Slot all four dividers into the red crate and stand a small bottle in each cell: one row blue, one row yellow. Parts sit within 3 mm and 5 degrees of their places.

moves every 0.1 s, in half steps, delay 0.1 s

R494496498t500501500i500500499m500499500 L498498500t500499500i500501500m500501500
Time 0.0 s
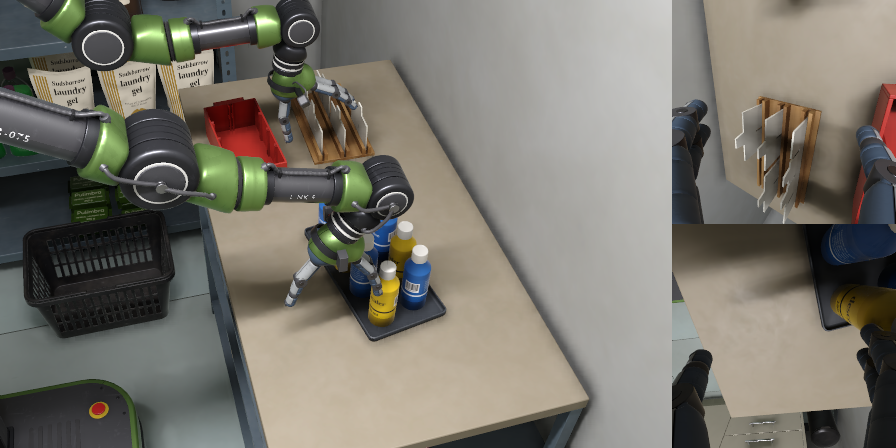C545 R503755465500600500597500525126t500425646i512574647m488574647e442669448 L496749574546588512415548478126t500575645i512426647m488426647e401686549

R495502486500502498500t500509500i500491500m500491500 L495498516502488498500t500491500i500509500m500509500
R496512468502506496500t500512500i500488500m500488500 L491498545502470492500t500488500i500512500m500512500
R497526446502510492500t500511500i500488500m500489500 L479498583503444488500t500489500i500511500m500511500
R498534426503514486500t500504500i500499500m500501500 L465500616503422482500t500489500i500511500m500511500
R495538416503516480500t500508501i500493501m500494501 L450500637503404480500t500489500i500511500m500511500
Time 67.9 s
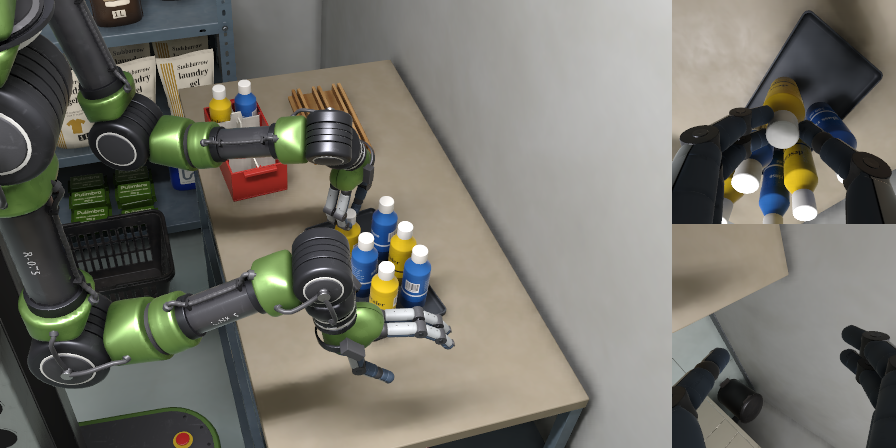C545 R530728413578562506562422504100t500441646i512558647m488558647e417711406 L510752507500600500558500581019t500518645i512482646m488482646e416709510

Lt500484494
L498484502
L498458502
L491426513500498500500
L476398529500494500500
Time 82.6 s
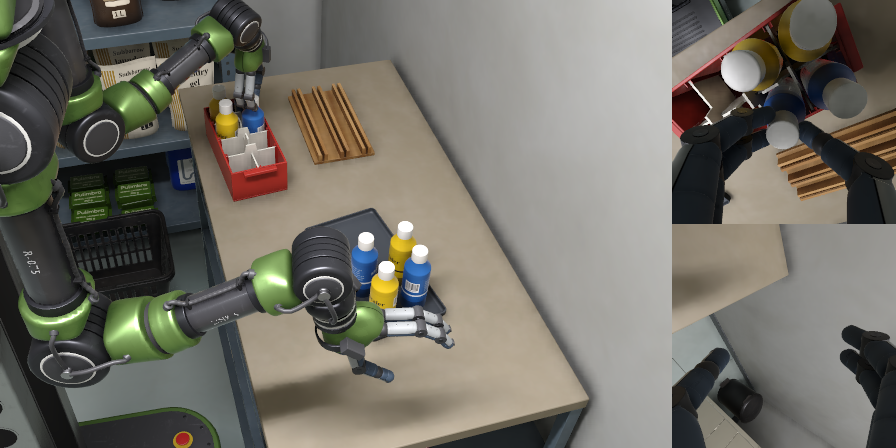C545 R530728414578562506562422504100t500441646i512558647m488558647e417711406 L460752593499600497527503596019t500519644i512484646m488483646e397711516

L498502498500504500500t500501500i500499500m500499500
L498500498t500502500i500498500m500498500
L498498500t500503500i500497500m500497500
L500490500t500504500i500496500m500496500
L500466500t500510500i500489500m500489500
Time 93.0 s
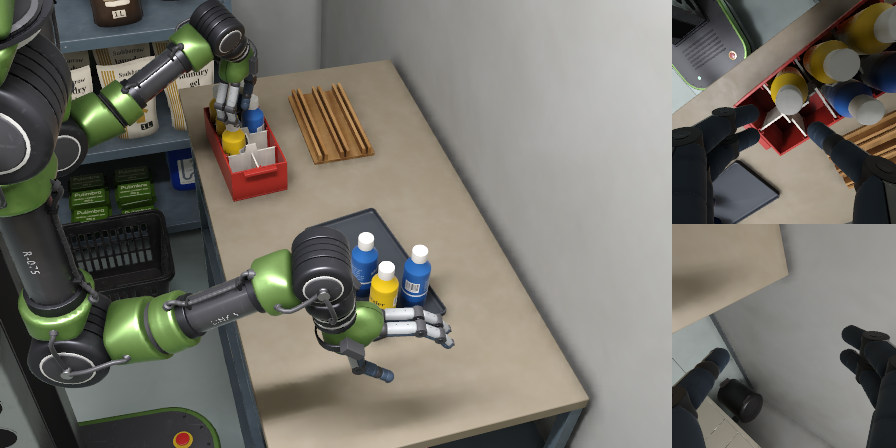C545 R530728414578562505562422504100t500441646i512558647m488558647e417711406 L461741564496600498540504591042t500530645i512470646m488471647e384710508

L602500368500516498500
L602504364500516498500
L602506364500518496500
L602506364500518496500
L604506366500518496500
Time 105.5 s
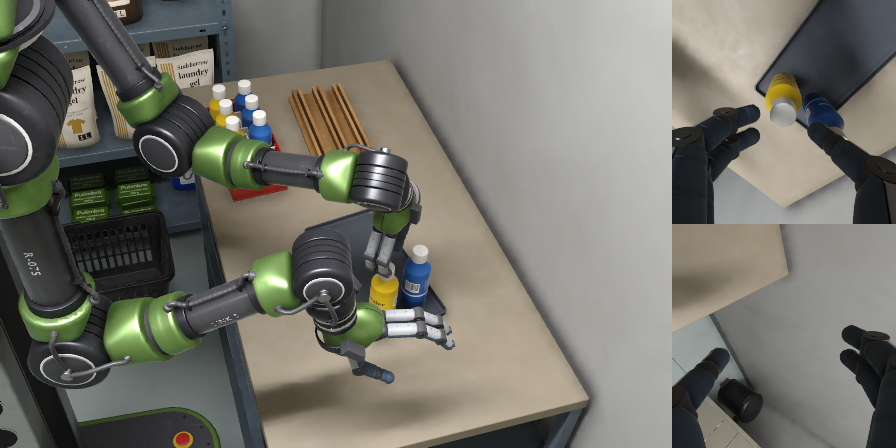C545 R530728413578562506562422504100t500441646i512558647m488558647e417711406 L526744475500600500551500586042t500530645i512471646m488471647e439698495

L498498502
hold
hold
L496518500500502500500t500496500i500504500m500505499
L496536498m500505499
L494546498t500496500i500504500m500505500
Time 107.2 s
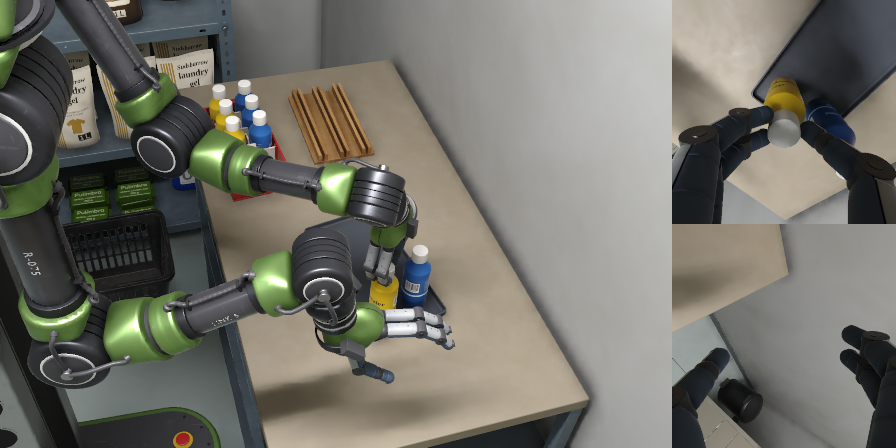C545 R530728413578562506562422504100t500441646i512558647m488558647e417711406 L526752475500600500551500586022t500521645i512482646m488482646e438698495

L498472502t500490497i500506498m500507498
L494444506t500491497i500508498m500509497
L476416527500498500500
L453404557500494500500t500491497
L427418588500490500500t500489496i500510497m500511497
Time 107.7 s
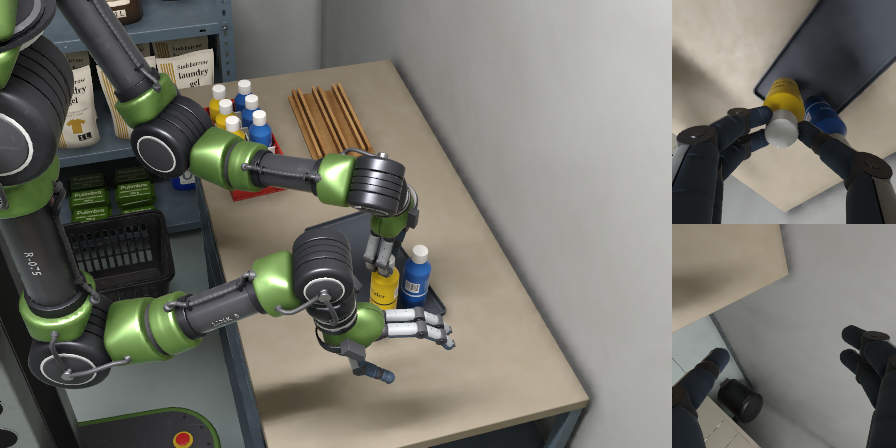C545 R530728413578562506562422504100t500441646i512558647m488558647e417711406 L524743477500600500551500586019t500518645i512482646m488483646e435700497

L410438611500488502500t500487495i500511496m500512496
L401462624500486502500t500486495
L397476628500484502500i500511496
L395484628500484502500
L395488628502482502500
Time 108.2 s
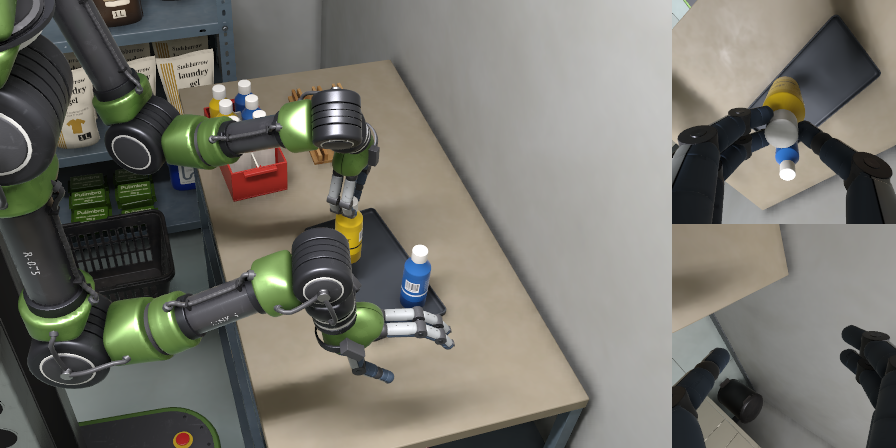C545 R530728413578562506562422504100t500441646i512558647m488558647e417711406 L504732504500600499541501591019t500518645i512482646m488483646e418708508

L395488628502482500500
L395488628502482500500
L395488628502484500500
L395488628502484502500
L397488628502484502500
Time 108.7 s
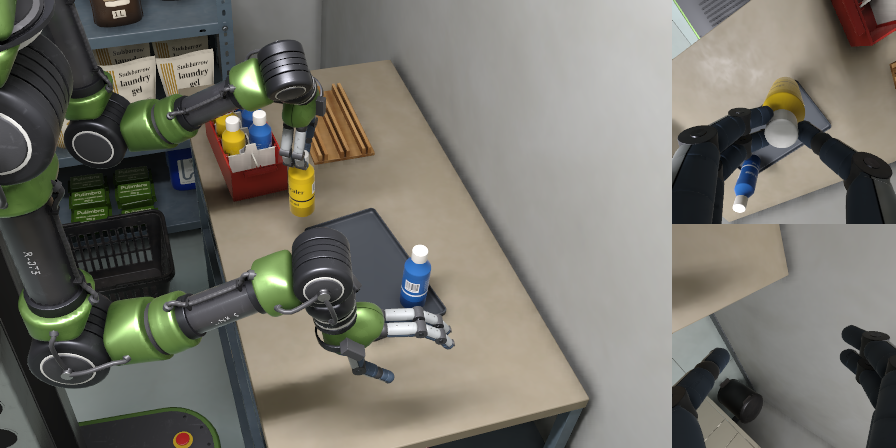C545 R530728413578562506562422504100t500441646i512558647m488558647e417711406 L484730528500600499531500595018t500518645i512482646m488483646e399711514

L397486626502484502500
L399488624502486500500
L405488616502488500500
L422490597
L440492572502494502500
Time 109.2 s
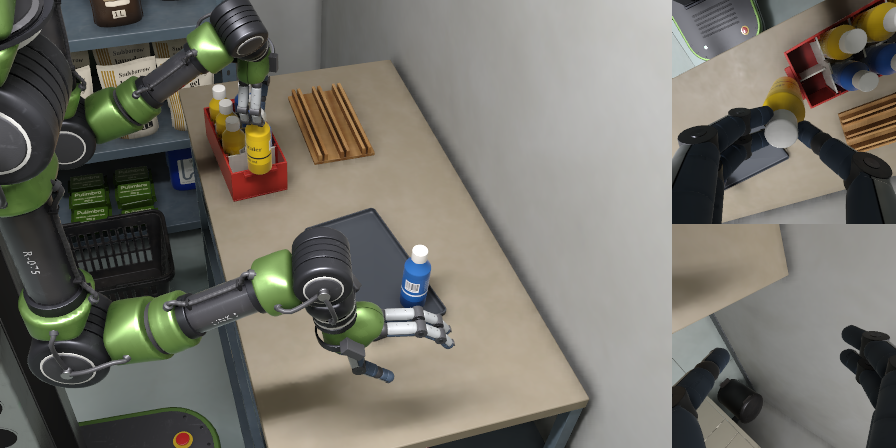C545 R530728414578562506562422504100t500441646i512558647m488558647e417711406 L463727554500600499521501598018t500518645i512482646m488483646e386711511

L464496542
hold
hold
hold
hold
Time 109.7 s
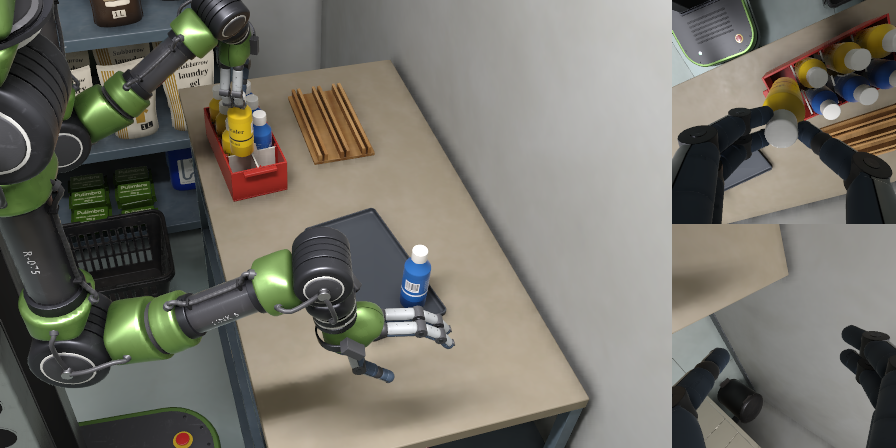C545 R530728414578562506562422504100t500441646i512558647m488558647e417711406 L457727561499600500519500598018t500518645i512482646m488483646e386710510

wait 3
L498498498
hold
hold
L496512500496500500500t500487495m500513495
L496526500494500500500
L496546500494500500500
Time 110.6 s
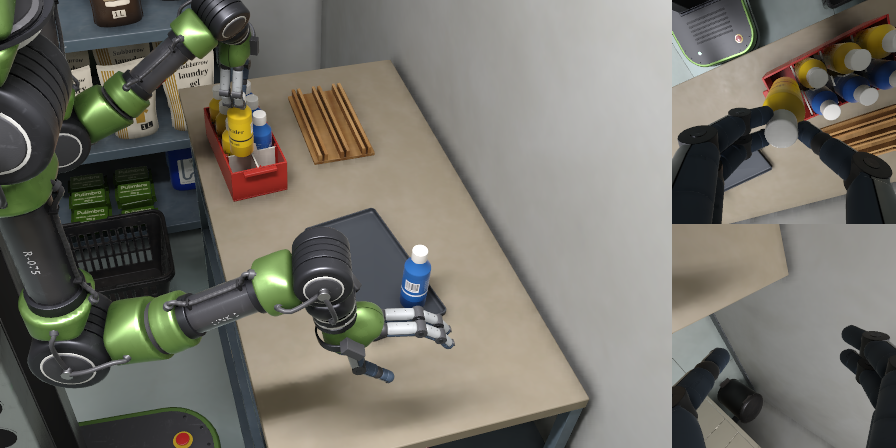C545 R530728413578562506562422504100t500441646i512558647m488558647e417711406 L457728561499600499519501598018t500518645i512482646m488483646e385710509

L498558500
L496572498
L498578498
L498578498
L498572500
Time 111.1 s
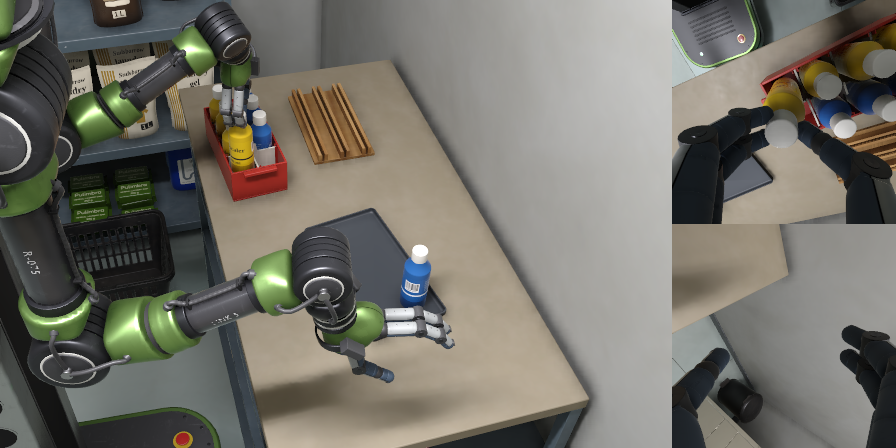C545 R530728414578562506562422504100t500441646i512558647m488558647e417711406 L457742561499600497519503598018t500518645i512482646m488483646e380710507

L498556500
L498538500
L498520498
hold
hold
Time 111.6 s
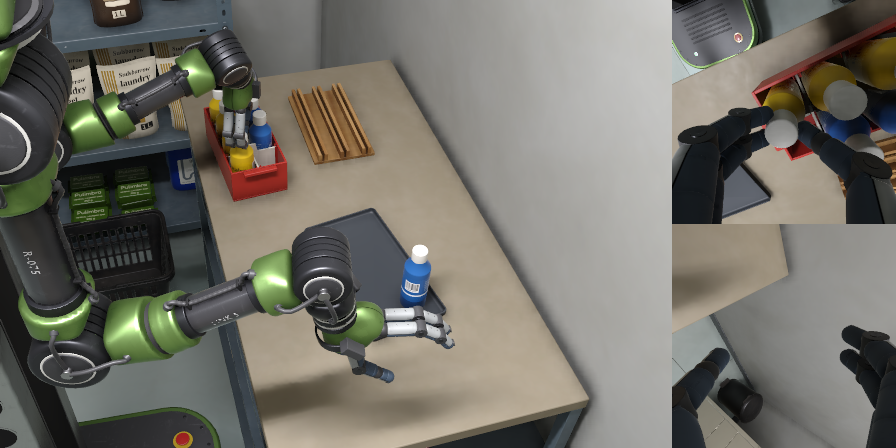C545 R530728414578562506562422504100t500441646i512558647m488558647e417711406 L457752561499600497519503598018t500518644i512482646m488483646e379709506

hold
L498500500500502500500t500494498i500506498m500506498
L498500500500504500500t500499500i500501500m500501500
Lt500501500i500498500m500498500
L498498500t500503500i500497500m500497500
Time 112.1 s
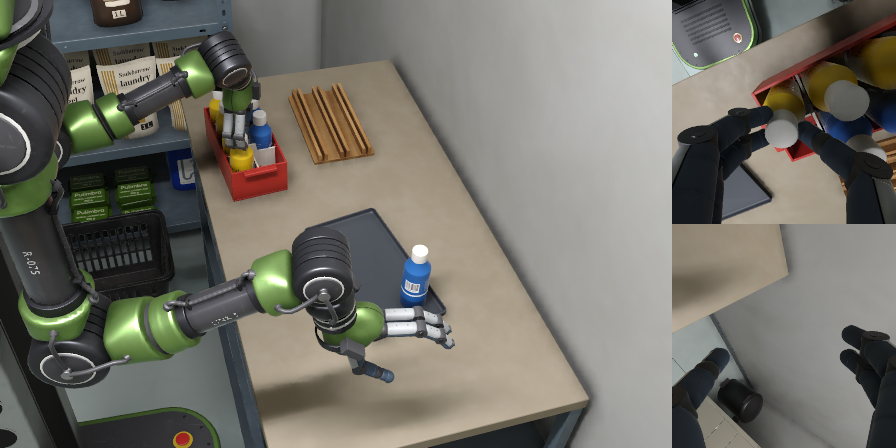C545 R530728413578562506562422504100t500441646i512558647m488558647e417711406 L457752561499600497521503598021t500519645i512481647m488482647e379709506

L498496500t500504500i500496500m500496500
L498490500t500509500i500492500m500491500
L500468498i500492500m500491500
L506442492500502498500t500506500
L530426470500504498500
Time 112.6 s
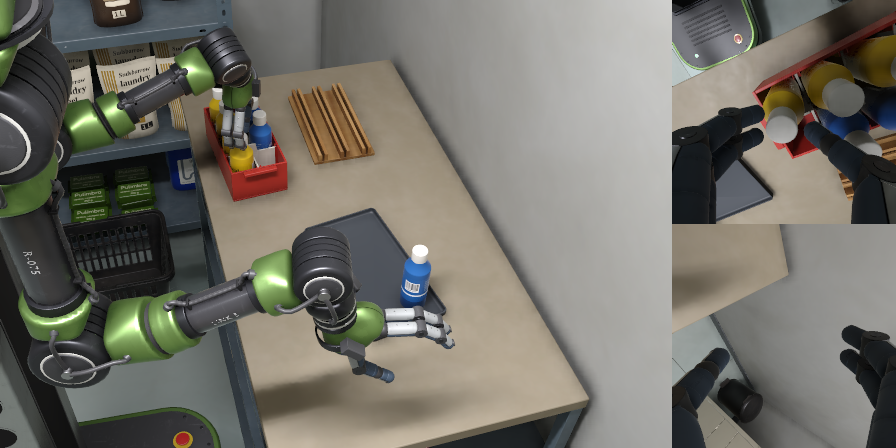C545 R530728414578562506562422504100t500441646i512558647m488558647e417711406 L458746560499600497521503598040t500529645i512472646m488472646e379709506

L559426442500506500500
L589450417500508500500i500499500
L608478401500508500500t500501500
L616498393500508500500
L618506389500510498500
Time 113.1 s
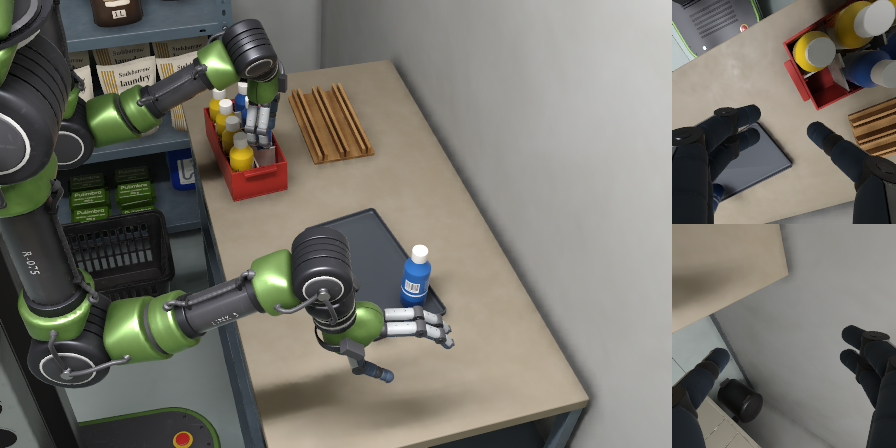C545 R530728414578562505562422504100t500441646i512558647m488558647e417711406 L478739542499600498527502596042t500530645i512471646m488471646e392711514

L618506389500510498500
L618506389500512498500
L618506389500512498500
L618508389500512498500
L618508389500512498500
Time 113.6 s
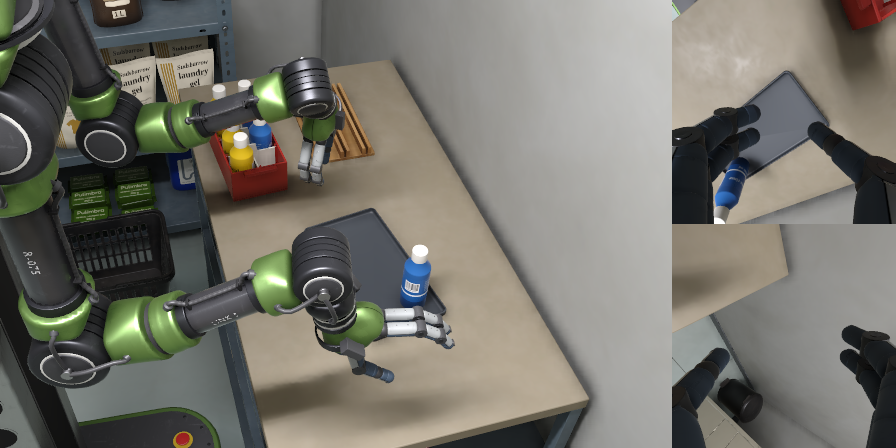C545 R530728413578562505562422504100t500441646i512558647m488558647e417711406 L502740521499600499534501594042t500530645i512471646m488471646e413709513

L618508391500510498500
L618506391500510498500
L618506391500510498500
L616506393500510498500
L608506397
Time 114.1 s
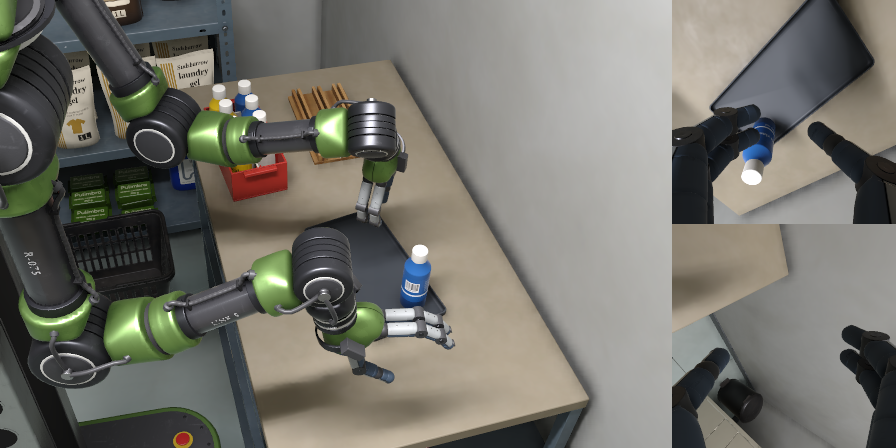C545 R530728413578562505562422504100t500441646i512558647m488558647e417711406 L528742498499600500541500591042t500530645i512471646m488471646e438700503

L587504417500506498500
L565502440
L536500466
hold
hold
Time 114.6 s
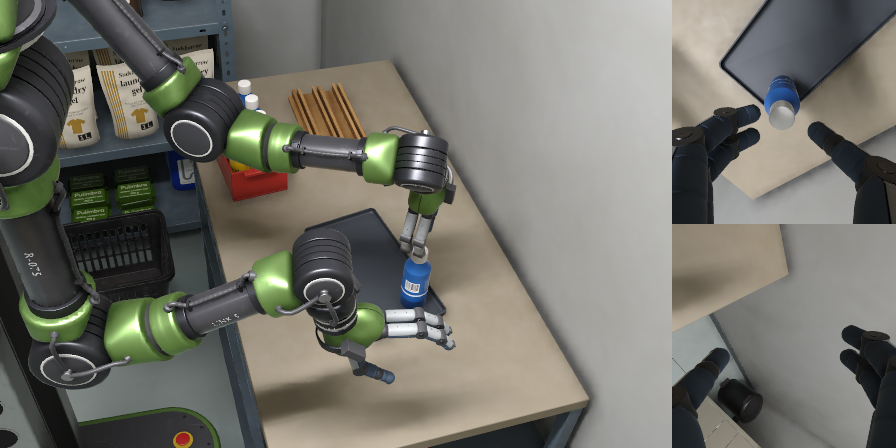C545 R530728413578562506562422504100t500441646i512558647m488558647e417711406 L541743485500600500543500590042t500530645i512471646m488471646e451690496

hold
hold
hold
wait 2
L498498504
hold
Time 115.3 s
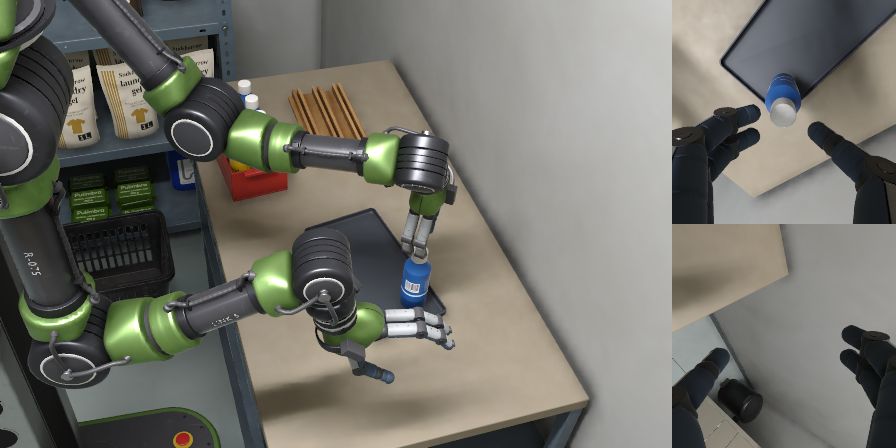C545 R530728413578562506562422504100t500441646i512558647m488558647e417711406 L541743485500600500543500590042t500530645i512471646m488471646e451690496

hold
hold
hold
L498520498t500496500i500505500m500505500
L496542498
L496550498
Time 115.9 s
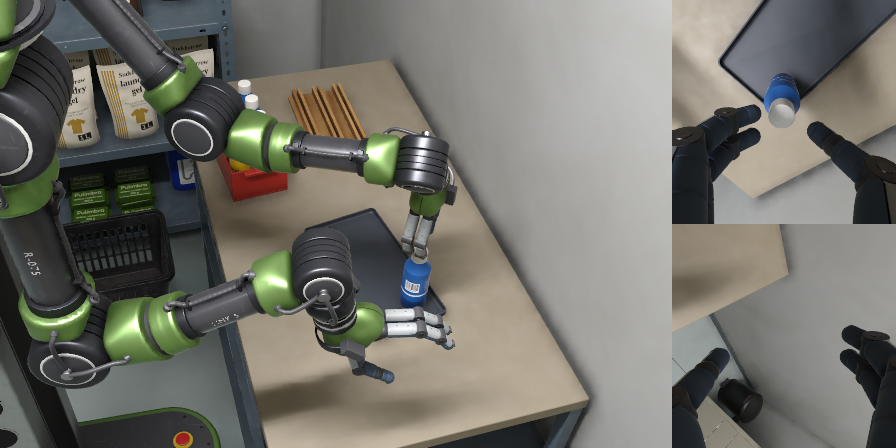C545 R530728413578562506562422504100t500441646i512558647m488558647e417711406 L541746485500600500543500590037t500528645i512474646m488474646e451690496

L496542500t500496500i500505500m500505500
L496526500i500505500m500505500
Lt500496500m500505500
Lt500496501i500505500m500505500
Li500505500m500505500
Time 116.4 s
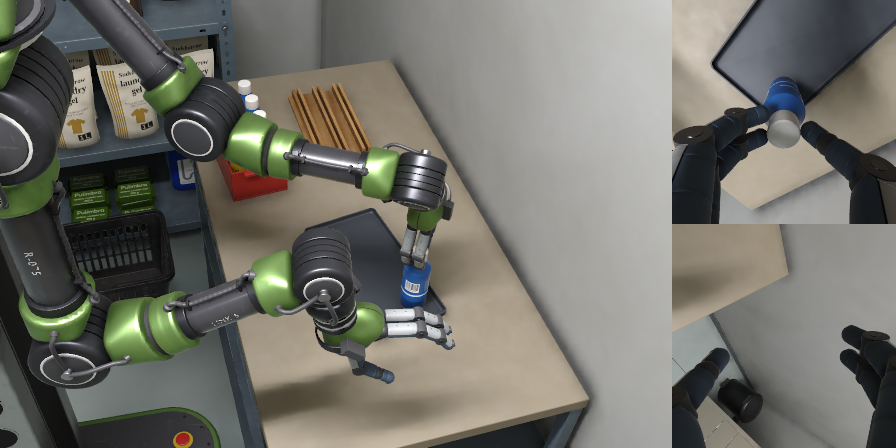C545 R530728413578562506562422504100t500441646i512558647m488558647e417711406 L541752485500600500543500590025t500522645i512480646m488481646e451690496

Lt500496500i500505500m500505500
Lt500501500i500505500m500505500
Lt500497499i500502499m500502499
Lt500490497i500506498m500506498
Lt500483494i500509496m500509496
L498494502t500482493i500511495m500512495
L498472502i500512495m500513495
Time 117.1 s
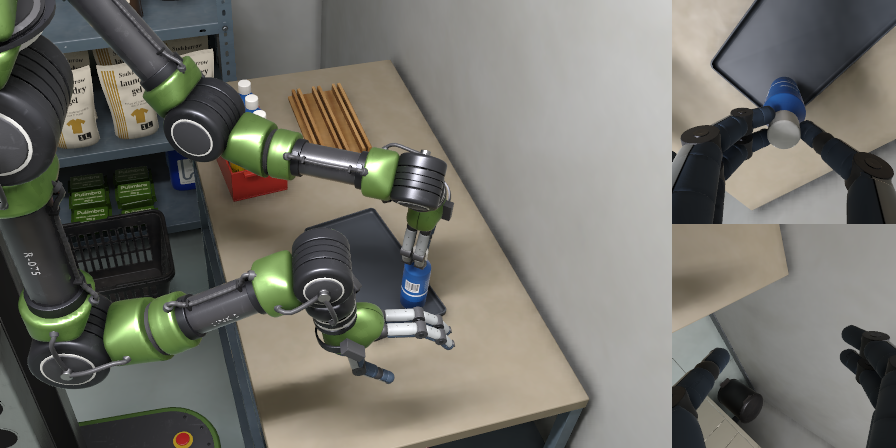C545 R530728413578562506562422504100t500441646i512558647m488558647e417711406 L541752485500600500543500590019t500519645i512484646m488484647e451690496

L494444504
L477418525t500485494
L453406553
L427418584500498500500
L408438604
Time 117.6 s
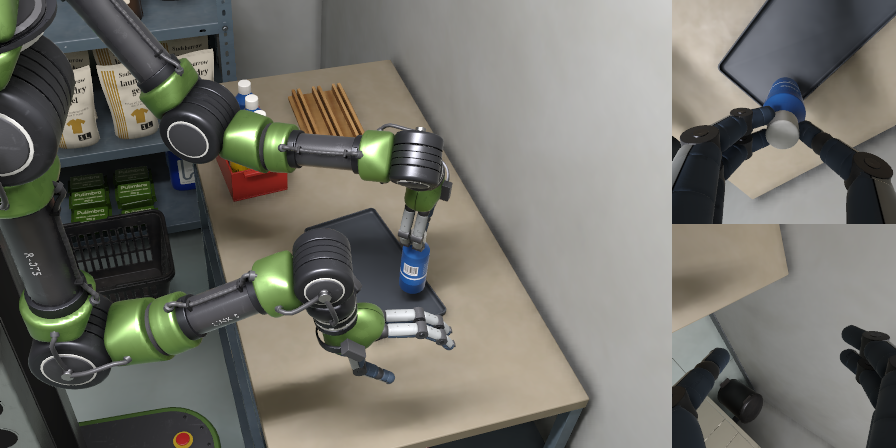C545 R530728413578562506562422504100t500441646i512558647m488558647e417711406 L537739490501600500543500590018t500519645i512484646m488484646e445695500

L397462616500496502500
L393476621500496502500
L393484623500494502500
L393488621
L393488621500496500500
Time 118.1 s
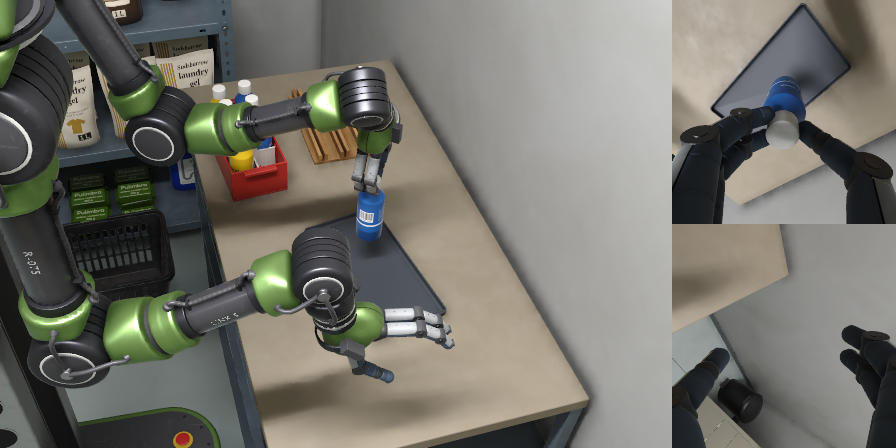C545 R530728413578562506562422504100t500441646i512558647m488558647e417711406 L516732514500600499541500591018t500519645i512484646m488484646e425706511

L393488621500496500500
L393488621500496500500
L393488621502496502500
L395488618502496502500
L395488618502496502500
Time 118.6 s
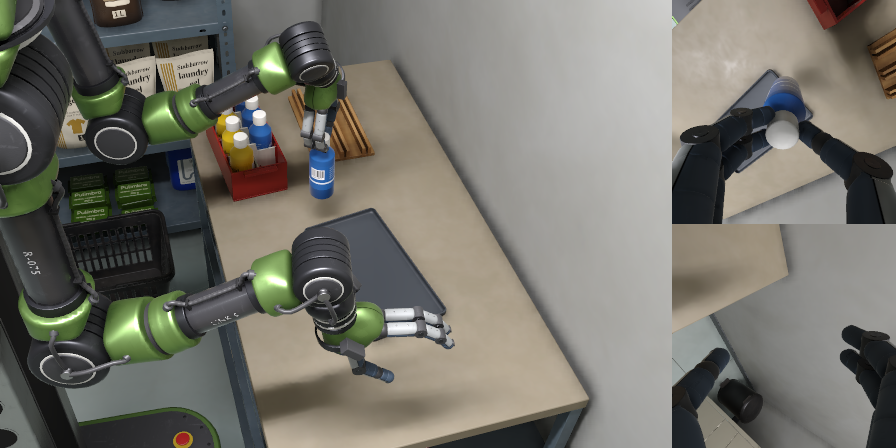C545 R530728413578562506562422504100t500441646i512558647m488558647e417711406 L491729543500600499538501593018t500519645i512484646m488484646e407710516

L397488614502496500500
L402488608
L419490589502498500500
L440492566
L464494538
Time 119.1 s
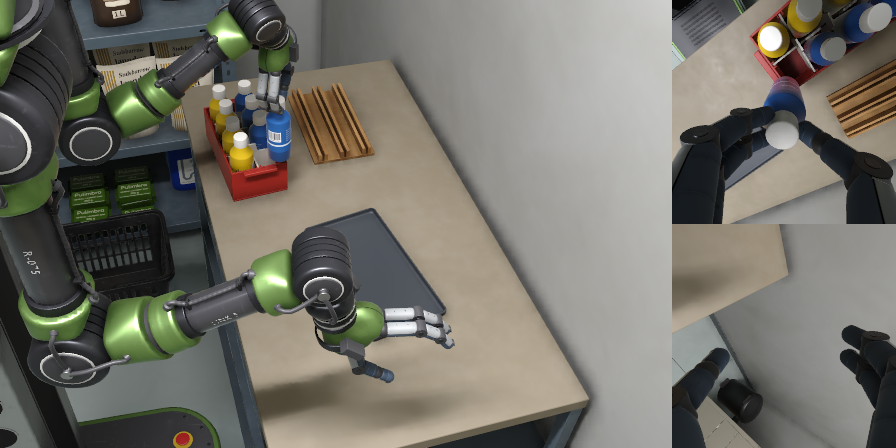C545 R530728414578562506562422504100t500441646i512558647m488558647e417711406 L473728563501600499536501593018t500519645i512484646m488484646e396711515

hold
hold
hold
hold
hold
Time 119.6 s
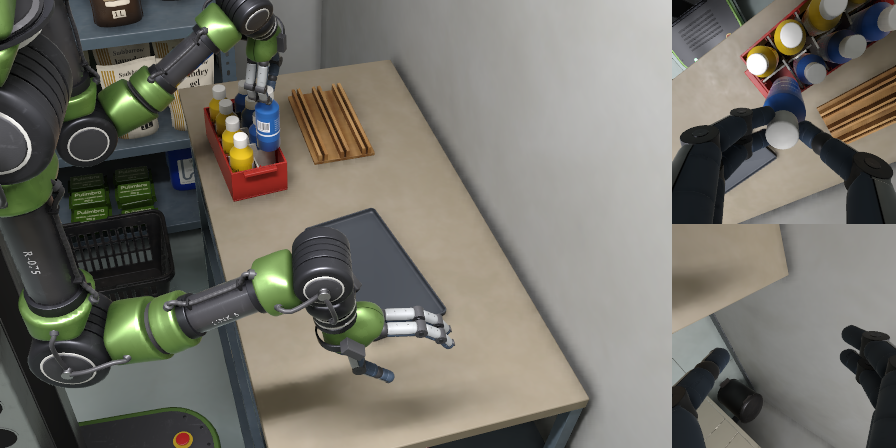C545 R530728414578562506562422504100t500441646i512558647m488558647e417711406 L470727566500600500536500593018t500519645i512484646m488484646e395711515

L498498498
L498498496
hold
Lt500486495i500513495m500514494
hold
hold
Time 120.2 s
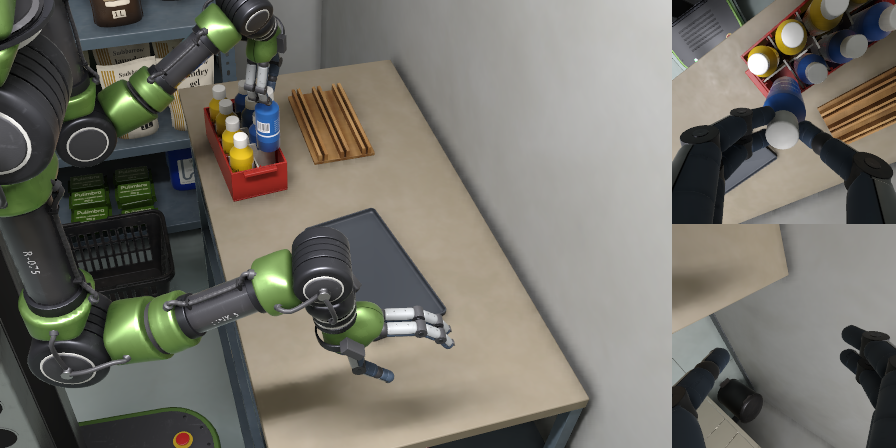C545 R530728414578562506562422504100t500441646i512558647m488558647e417711406 L470727566500600500536500593018t500519645i512484646m488484646e395711514

L498508500496498500500
L498520502494498502500
L498540502
L498556502
L496570500
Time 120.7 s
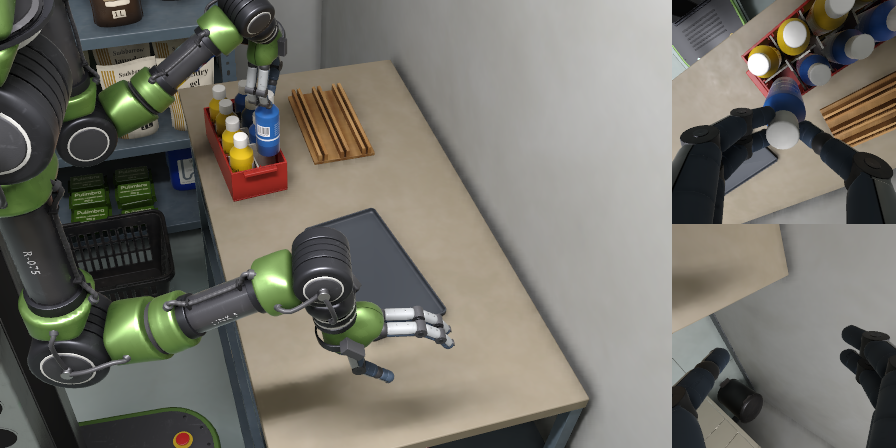C545 R530728414578562506562422504100t500441646i512558647m488558647e417711406 L470732566499600497535503594018t500519645i512484646m488484646e394711514

L498576500
L498578498
L498572498
L498556498
L498538498
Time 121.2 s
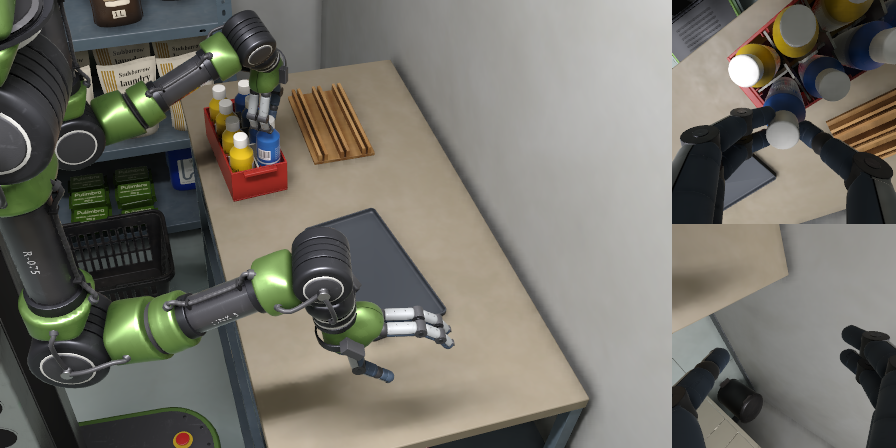C545 R530728413578562506562422504100t500441646i512558647m488558647e417711406 L470748566499600497535503594018t500519645i512484646m488484646e390711512

hold
L498506500
L498500500
hold
hold
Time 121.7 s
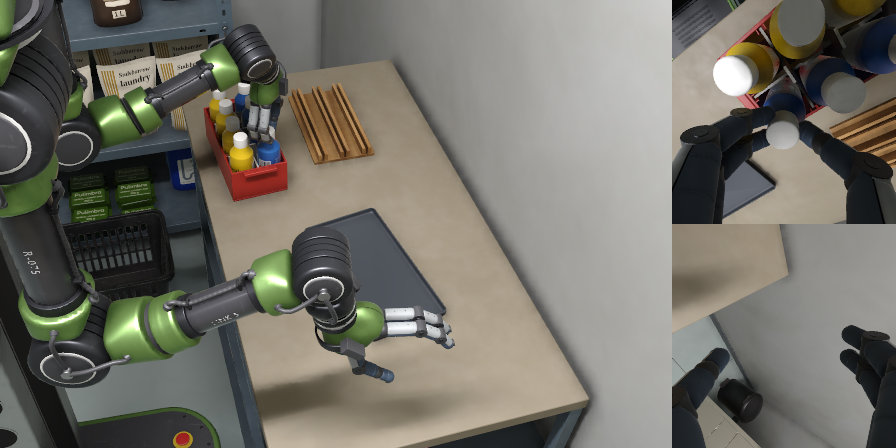C545 R530728414578562506562422504100t500441646i512558647m488558647e417711406 L470752566499600497535503594018t500519645i512484646m488484646e389711511

L498500498t500493498i500506498m500507498
L498502498500496500500t500501500i500501500m500501500
Lt500501500i500498500m500498500
L498500500t500502500i500497500m500497500
L498498500t500503500i500496500m500496500
L498492500t500508500i500490500m500491500
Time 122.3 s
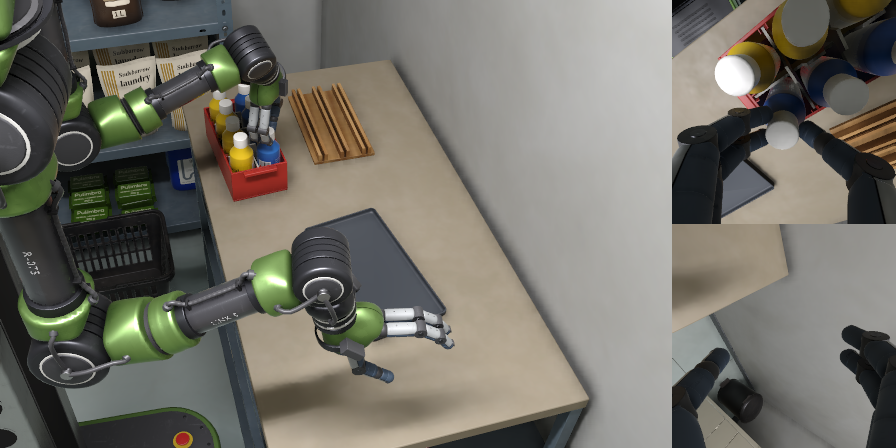C545 R530728413578562506562422504100t500441646i512558647m488558647e417711406 L470752566499600497533503594024t500522645i512481646m488481647e389711511

L498474500500496500500t500516500i500481500m500481500
L494452500500490500500t500521500i500478500m500478500
L486422499500476500500t500516500
L474400498500466500500t500509500
L456394497500460500500
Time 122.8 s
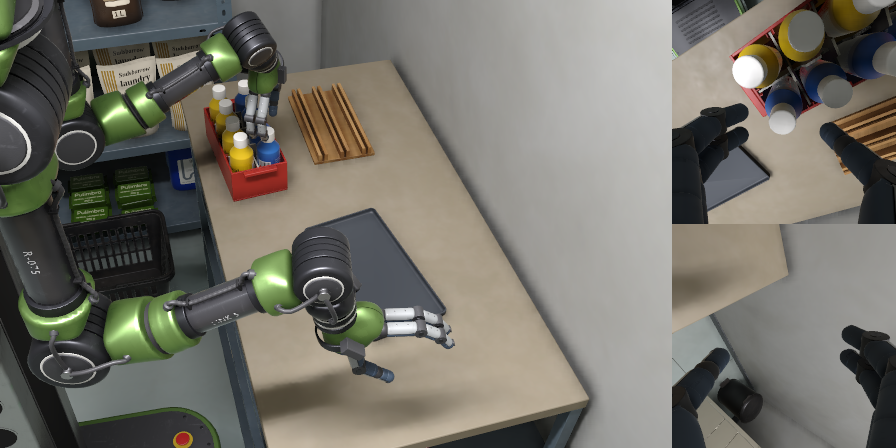C545 R530728413578562506562422504100t500441646i512558647m488558647e417711406 L468739566500600497520503598069t500543645i512458646m488458647e391711513

L444402495500460500500
L442424495500468500500
L450450495498478500500
L466474498
L482488499
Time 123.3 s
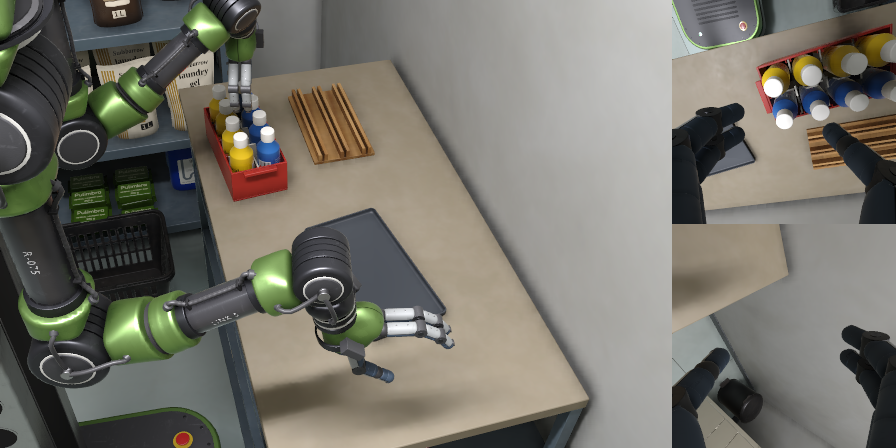C545 R530728413578562506562422504100t500441646i512558647m488558647e417711406 L458726565501600497502503600070t500544645i512457646m488457647e391711512

hold
hold
hold
hold
hold
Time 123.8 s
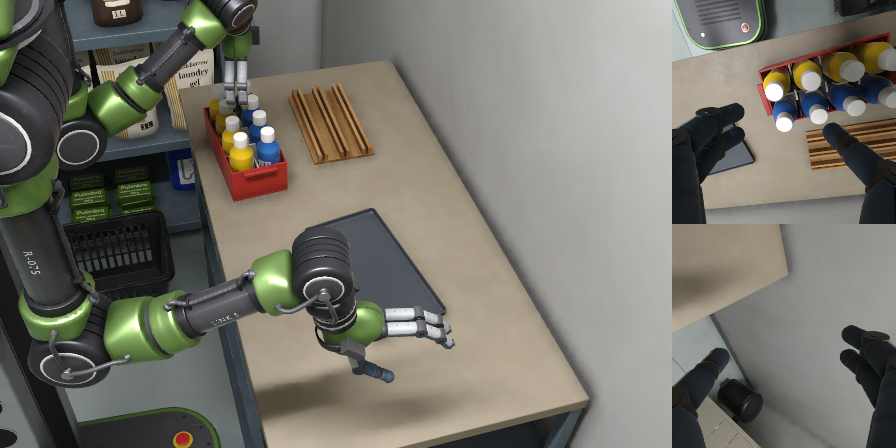C545 R530728413578562506562422504100t500441646i512558647m488558647e417711406 L458726565501600497501503600070t500544645i512457646m488457647e391711512

hold
hold
hold
hold
hold
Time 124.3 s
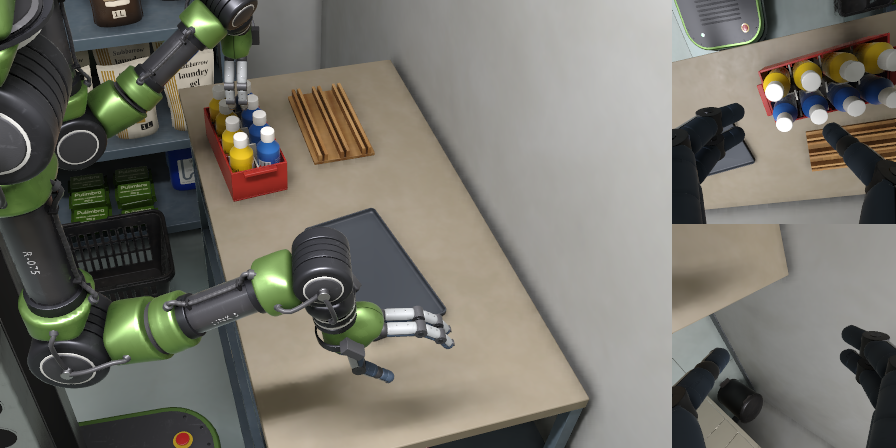C545 R530728413578562506562422504100t500441646i512558647m488558647e417711406 L458726565500600497501503600070t500544645i512457646m488457647e391711512

done
